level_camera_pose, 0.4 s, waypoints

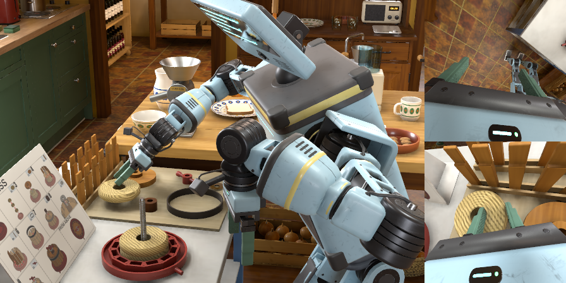R -302 869 1894, -70 69 -18, -20 5 98, 44. L 51 634 1088, 0 100 0, -17 0 98, 110. Base. Camera 944, 0 37 93, 100 0 0
R424717724430569482480505598044 L513658522500600500483500598110 B500500500

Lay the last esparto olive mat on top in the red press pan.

R429700704444568453440506580034
